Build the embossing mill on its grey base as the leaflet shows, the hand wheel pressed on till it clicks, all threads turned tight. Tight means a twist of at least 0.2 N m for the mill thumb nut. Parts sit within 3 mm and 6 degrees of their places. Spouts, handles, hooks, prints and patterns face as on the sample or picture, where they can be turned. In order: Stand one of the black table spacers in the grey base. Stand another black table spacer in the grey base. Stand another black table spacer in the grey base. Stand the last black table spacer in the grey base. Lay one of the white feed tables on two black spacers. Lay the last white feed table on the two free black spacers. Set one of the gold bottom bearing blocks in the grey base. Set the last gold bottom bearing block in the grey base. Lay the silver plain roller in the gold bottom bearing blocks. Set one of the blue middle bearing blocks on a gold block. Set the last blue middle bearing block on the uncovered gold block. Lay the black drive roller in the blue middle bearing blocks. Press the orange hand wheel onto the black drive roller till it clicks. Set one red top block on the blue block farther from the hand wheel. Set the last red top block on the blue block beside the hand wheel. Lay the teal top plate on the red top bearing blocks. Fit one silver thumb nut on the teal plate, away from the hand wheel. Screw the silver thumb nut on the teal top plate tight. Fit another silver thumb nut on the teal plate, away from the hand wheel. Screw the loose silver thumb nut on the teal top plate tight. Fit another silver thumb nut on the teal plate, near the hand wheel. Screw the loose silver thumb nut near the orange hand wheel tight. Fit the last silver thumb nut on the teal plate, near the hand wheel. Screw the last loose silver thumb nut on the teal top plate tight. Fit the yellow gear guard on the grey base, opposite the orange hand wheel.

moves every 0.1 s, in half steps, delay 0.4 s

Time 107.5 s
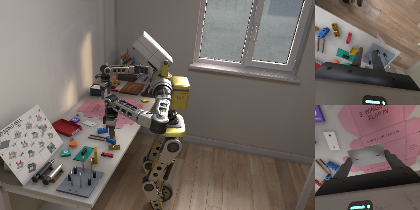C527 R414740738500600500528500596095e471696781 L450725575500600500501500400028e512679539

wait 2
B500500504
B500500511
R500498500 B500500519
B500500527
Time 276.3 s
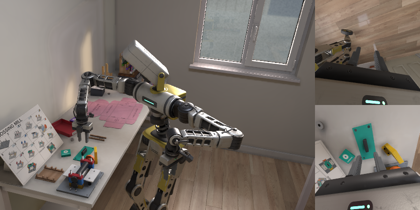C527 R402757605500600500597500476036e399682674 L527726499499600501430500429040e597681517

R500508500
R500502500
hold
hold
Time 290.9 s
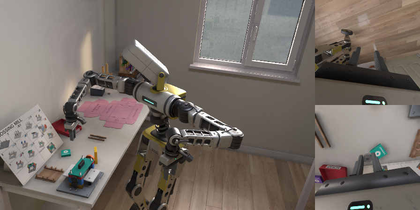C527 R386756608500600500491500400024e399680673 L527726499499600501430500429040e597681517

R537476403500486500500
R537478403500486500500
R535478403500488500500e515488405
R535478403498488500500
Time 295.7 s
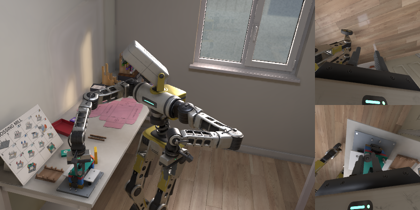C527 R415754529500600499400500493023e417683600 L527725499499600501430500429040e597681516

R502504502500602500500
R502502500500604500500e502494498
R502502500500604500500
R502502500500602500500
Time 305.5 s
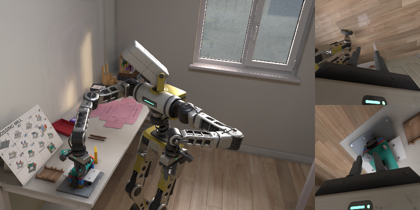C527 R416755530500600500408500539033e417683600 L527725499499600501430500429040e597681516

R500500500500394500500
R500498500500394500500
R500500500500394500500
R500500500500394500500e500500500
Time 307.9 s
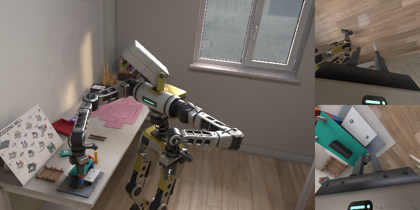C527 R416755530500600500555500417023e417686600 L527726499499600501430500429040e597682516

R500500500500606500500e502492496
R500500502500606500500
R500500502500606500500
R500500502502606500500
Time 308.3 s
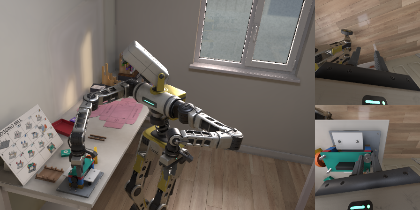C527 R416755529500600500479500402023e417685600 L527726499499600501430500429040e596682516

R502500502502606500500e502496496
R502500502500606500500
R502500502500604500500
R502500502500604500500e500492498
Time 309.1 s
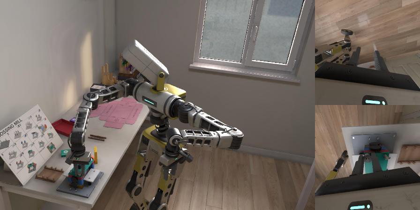C527 R415755529500600500403500525023e417683600 L527726499499600501430500429040e597681517

R504500502500606500500
R504500502500604498500
R504500500500604498500e502492496
R504500500500606500500
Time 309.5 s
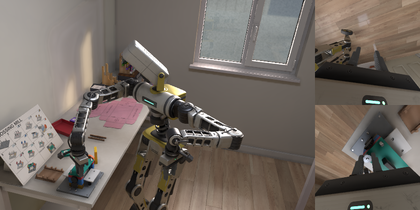C527 R415755529500600500443500582023e417683600 L527726499499600501430500429040e597681516

R504500500500606500500
R504500500500606500500e502494498
R504500500500606500500
R502500500500598500510
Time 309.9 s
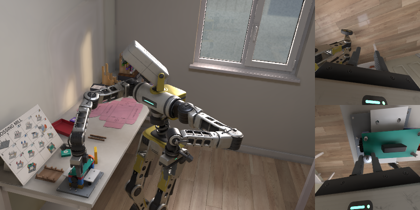C527 R415755530499600500529500596023e418681599 L527725499499600501430500429040e596681516

R502500500500560500500
R502500498500520500500
hold
R500500500500492500500
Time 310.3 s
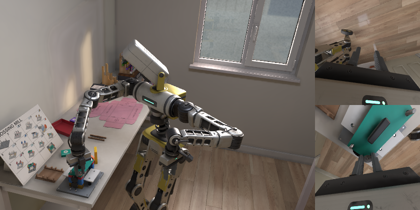C527 R415755530500600500589500546024e418681599 L527726499499600501430500429040e597681517

R498500500500456500500e500494500 Le500502500
R500500500500416500500
R500498500500398500500
R500500502500394500500
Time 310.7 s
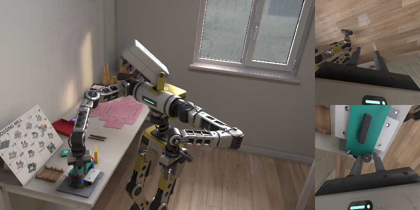C527 R416755530500600501596500530033e418681599 L527726499499600501430500429040e597681517

R500500500500394500500e498502502
R500500498500396500500
R500500498500396498500
R500500500500394498500e498506504
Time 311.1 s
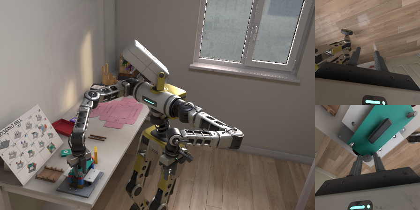C527 R416755530499600500560500580033e418681599 L527726499499600501430500429040e597681517

R500502502500394500500
R500500500500394500500
R500500500500394500500e500498502
R498500500500396500500
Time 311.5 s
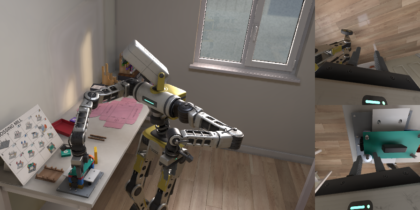C527 R416755529500600500484500599033e418682599 L527726499499600501430500429040e597681516

R500500500500394500500
R500502500500394500500
R500500500500394500500e500500502
R500500500500396500500
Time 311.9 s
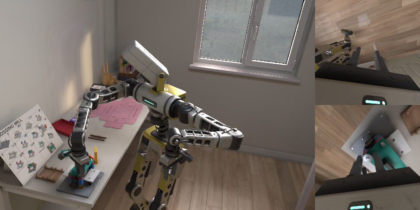C527 R416755530500600500417500556033e417683600 L527725499499600501430500429040e596681516

R500498500500394500500
R500500500500394500500
R500502500500394500500e502498496
R500500500500394500500
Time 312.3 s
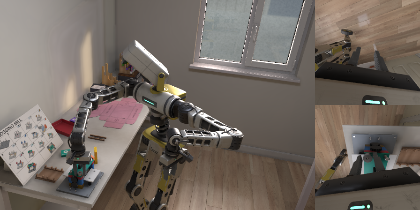C527 R416755530500600500402500479033e417684600 L527726499499600501430500429040e597681516

R500498500500396500500
R500502502500396500500
R500500500500394500500
R500500500500394500500e500500502
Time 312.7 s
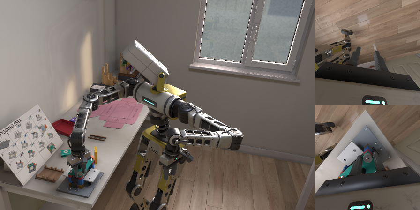C527 R416755529500600500447500415033e417684600 L527725499499600501430500429040e597681517

R500500500500394500500
R500500500500402500500
R500500500500440500500
R500500500500480500500
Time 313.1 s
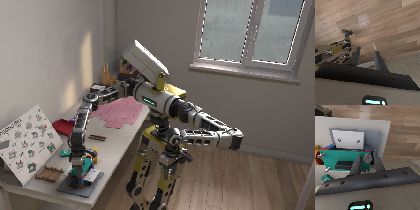C527 R416755530500600501525501403033e417686600 L527726499499600501430500429040e597681517

hold
R500500500500500500500
hold
R500500500500500500480
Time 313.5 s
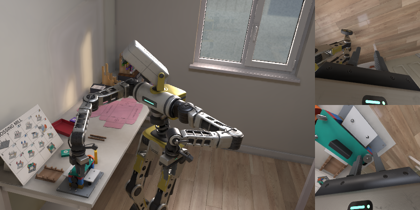C527 R416755530500600501573500432033e417686600 L527726499499600501430500429040e597681516

hold
hold
hold
R500500500500508500500e500494500
R500500500500546500500e500494500
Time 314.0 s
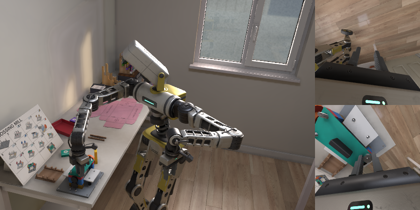C527 R416755530500600501573501432024e417686600 L527726499499600501430500429040e597681516

R500500500500588500500
R500500500500606502500e500498502
R500500500500608502500
R500500500500608500500e502490496
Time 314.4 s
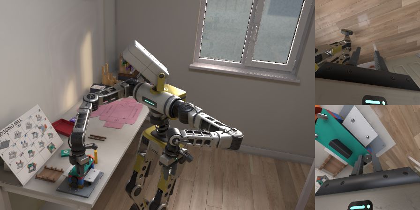C527 R416755530500600501562501422024e417686600 L527726499499600501430500429040e596682516

R500500500500608500500
R500500502500610502500
R500500502500610502500
R500500502500608500500
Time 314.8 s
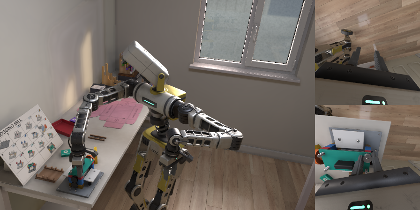C527 R416755529500600501486500401024e417685600 L527725499499600501430500429040e596682516

R500500502500608500500e500496502
R500500502500610502500
R502500502500610502500e500492500
R502500502500608502500
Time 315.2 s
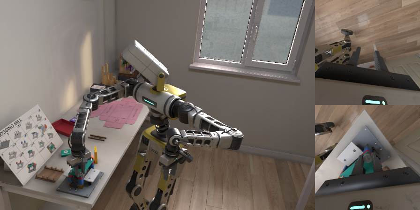C527 R416755529500600501417500443024e418685600 L527726499499600501430500429040e597681516

R502500504500608500500
R502500504500610500500e500492496
R502500502502610500500 Le500498500
R504500502502608500500
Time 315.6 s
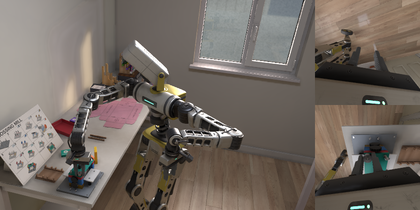C527 R415755529500600500403500523024e418684599 L527726499499600501430500429040e597681516

R504500502502604500500e502492498
R504500502502590500500
R504500502502574500500
R504500502500568500500
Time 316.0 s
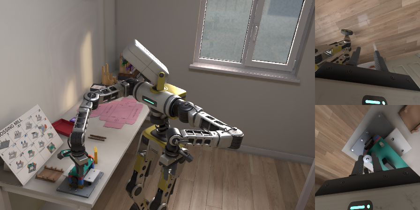C527 R415755529500600500452500587024e418683599 L527726499499600501430500429040e597681517

R504500500500566500500
R504500500500566500500
R504500500500562500500e502492496
R502500500500548500500
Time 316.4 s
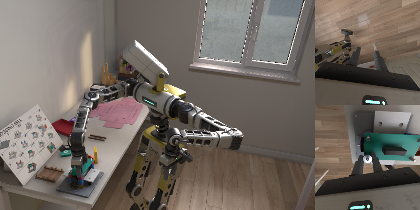C527 R415755530500600500511500599024e418682599 L527726499499600501430500429040e597681516

R500500502502530500500
R500500502502522500500
R500500502500524500500
R500500502500524500500
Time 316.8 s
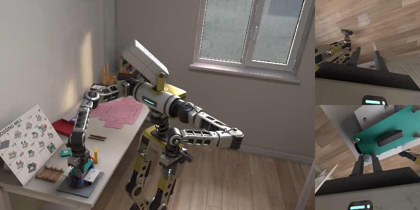C527 R416755529500600500552500585023e418681599 L527726499499600501430500429040e597681517

R500500502500526500500
R500500502500542500500
R500500502500556500500
R500500500500500500500
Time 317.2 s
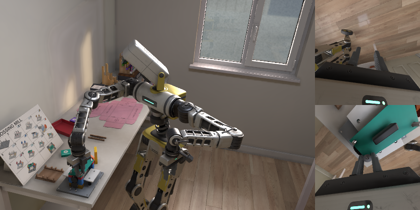C527 R416755529500600500565500576023e418681599 L527726499499600501430500429040e597681517

hold
hold
hold
hold
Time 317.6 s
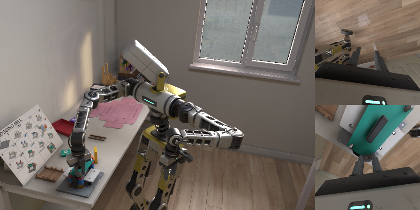C527 R416755529500600500582500558023e418681599 L527726499499600501430500429040e597681517

R500500500500496500511
hold
hold
R500500500500500500500
hold
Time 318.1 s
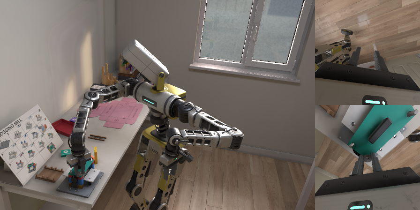C527 R416755529500600500575500566034e418682599 L527726499499600501430500429040e597681517

hold
R500490500
R500478500
R500460504
R497448510500498500500
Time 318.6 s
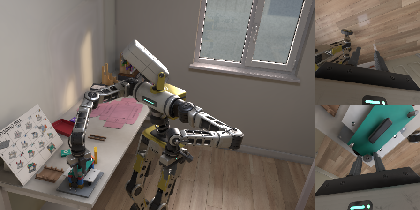C527 R416755529500600500575500566034e418682599 L527726499499600501430500429040e597681517

R492450525500494500500e477460528
R488462545500488500510e466460545
R481482569500484500500e454470564
R475500588500480500500
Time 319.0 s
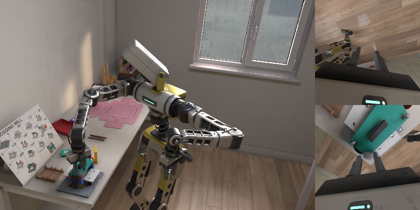C527 R415747530500600500575500567034e416677601 L527726499499600501430500429040e597681517

R473510598500476498500
R472516602502476498500
R472516602502476500500
R472516602500476500500e473494592
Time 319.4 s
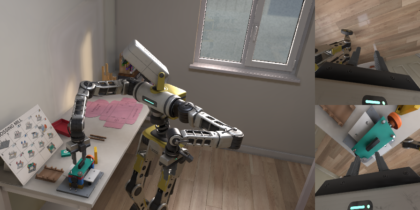C527 R411743545499600499566501575044e407670615 L527726499499600501430500429040e597681517

R472516602500476498500
R472516602502476498500
R470516602502476500500
R470516602500476500500
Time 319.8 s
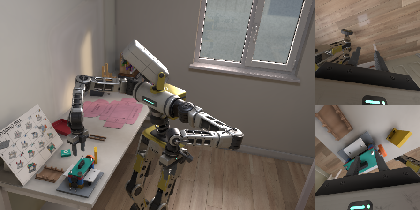C527 R405746567499600499551501586044e398670636 L527726499499600501430500429040e597681517

R472516602500474500500
R472516602502474500500
R472516602502476500500e523512595
R472516602502476500500
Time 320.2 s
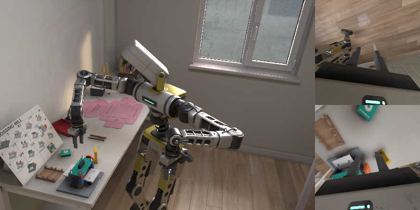C527 R399749587500600499536501593044e396671653 L527726499499600501430500429040e597681517

R472516600500476500500
R472516602500476500500
R472516602502476500500
R470516602502476500500
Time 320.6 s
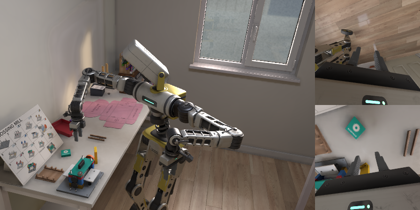C527 R393753613500600500515500599044e402675681 L527726499499600501430500429040e597680517

R470516602502476500500
R472516602500474500500
R472516602500474500500
R470516602502476500500
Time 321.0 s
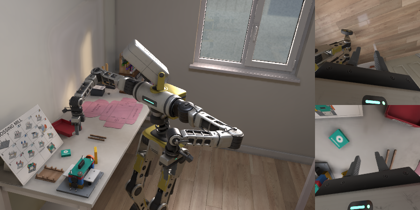C527 R386757635500600500497500600044e413681699 L527726499499600501430500429040e597681517

R470514602502476500500
R472514602500474500500e542514528
R472516602500474500500e538516524
R472516600500474500500
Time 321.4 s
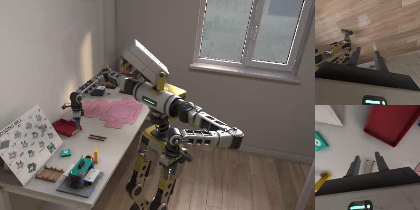C527 R380760658500600500478500598044e425685711 L527726499499600501430500429040e597681517

R472516600502474500500
R472516602502476502500
R470516602500476502500
R472516602500474500500e496506498
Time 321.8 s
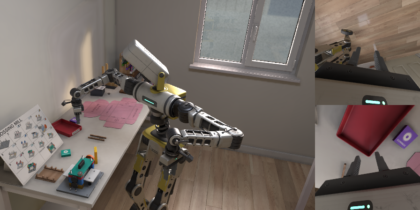C527 R374764681501600499460501592044e433687716 L527726499499600501430500429040e597681517

R470516602502474500500e491508493
R471516598502476500500
R475514588502478500500
R479512576500480500500
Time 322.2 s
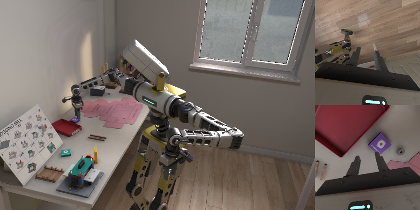C527 R368767701500600499446501584044e434687717 L527726499499600501430500429040e597681517

R485508555500486500500
R489502533502492502500
R494502518
hold
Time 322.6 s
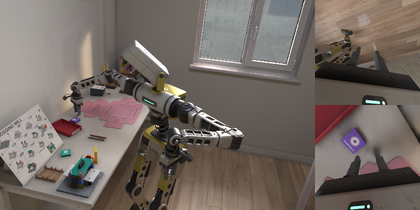C527 R362770723501600499431501572044e428689713 L527726499499600501430500429040e597681516

hold
hold
hold
hold
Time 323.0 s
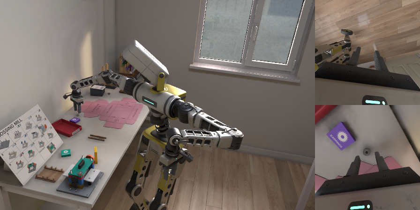C527 R361771728500600500428500569044e425689711 L527726499499600501430500429040e597681516

hold
R500502498
R500508498
R499516494500498500500
R499520494e477484484
R498522498e464472474
R498522500
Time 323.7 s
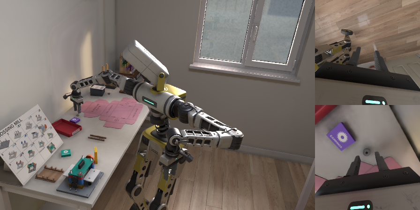C527 R361772727500600500428500569044e425689711 L527726499499600501430500429040e597681516

R500522500
R498514498
R500510500
hold
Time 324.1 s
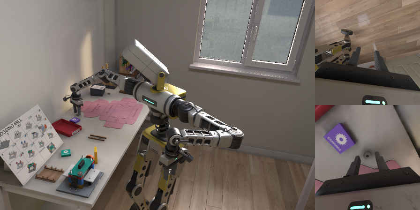C527 R360777727500600501427500569044e419685706 L527726499499600501430500429040e597681517

hold
hold
R502500500500500500470
hold
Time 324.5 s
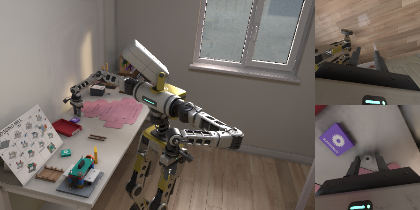C527 R360779727500600500427500569044e416685703 L527726499499600501430500429040e597681517

R500500500
hold
hold
hold
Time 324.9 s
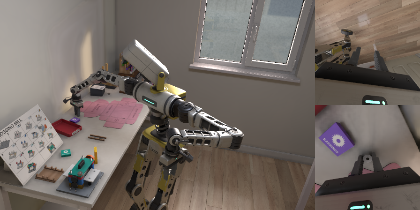C527 R360779727500600500427500569024e416685704 L527726499499600501430500429040e597681517

R500490500
R500478498498500498500
R503466490
R506458480500498500500
R508454463500496500500
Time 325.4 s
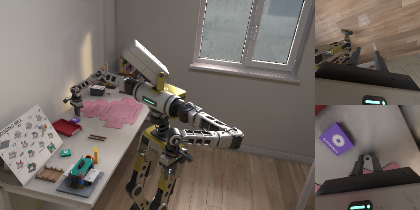C527 R360779727500600500427500569024e416685703 L527726499499600501430500429040e597681517

R514458443500494500500
R516470421500490500500
R519480407500488500500
R522486400500488500500
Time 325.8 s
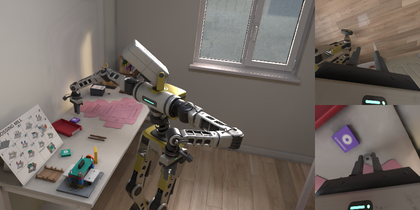C527 R361770722501600500426501568024e425683712 L527726499499600501430500429040e597681517

R524488396500488500500
R524488398500488500500
R522488398498488500500
R522488398498488498500
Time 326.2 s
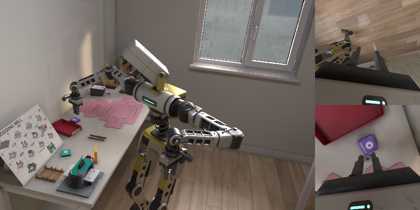C527 R365764702500600500421500562024e431681715 L527726499499600501430500429040e597681517

R524488398498488498500
R524488398500488500500
R522488398500488500500
R522486398498488500500
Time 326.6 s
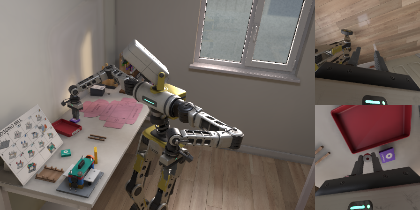C527 R371761680500600500416500554024e428680714 L527726499499600501430500429040e597681517

R522486400498488500500
R524488400500488500500
R522488398500488498500
R522486398500488498500
